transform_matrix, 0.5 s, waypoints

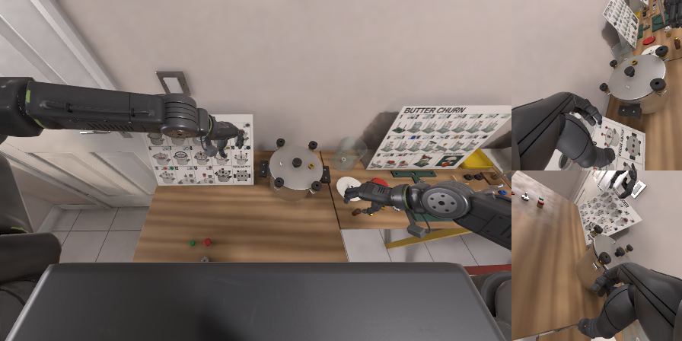R 308 -312 174, 0 0 -100, 64 77 0, 42, tips 13 12 104, 20 67 105, 5 67 106, -9 33 56, -18 33 50. L 447 73 273, 0 0 -100, -71 70 0, 42, tips 13 -12 104, 20 -67 105, 5 -67 105, -8 -34 55, -18 -33 50. Base. Head 0 58. Camera 121 0 679, 53 0 -85, 0 -100 0
right matrix: -0.771 0.637 -0.001 0.308 0.637 0.771 0.004 -0.312 0.003 0.002 -1.000 0.174; gripper: 0.042; thumb: 0.013 0.012 0.104; index: 0.020 0.067 0.105; middle: 0.005 0.067 0.106; ring: -0.009 0.033 0.056; little: -0.018 0.033 0.050
left matrix: -0.704 -0.710 -0.002 0.447 -0.710 0.704 0.000 0.073 0.001 0.001 -1.000 0.273; gripper: 0.042; thumb: 0.013 -0.012 0.104; index: 0.020 -0.067 0.105; middle: 0.005 -0.067 0.105; ring: -0.008 -0.034 0.055; little: -0.018 -0.033 0.050
base: 0.000 0.000 0.000
head: -0.001 1.012

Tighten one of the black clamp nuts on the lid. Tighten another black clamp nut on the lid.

right matrix: -0.995 0.101 -0.002 0.475 0.101 0.995 0.001 -0.255 0.002 0.001 -1.000 0.192; gripper: 0.043; little: -0.018 0.033 0.049
left matrix: -0.306 -0.952 -0.001 0.398 -0.952 0.306 -0.005 -0.066 0.005 -0.001 -1.000 0.206; gripper: 0.043; middle: 0.005 -0.068 0.105
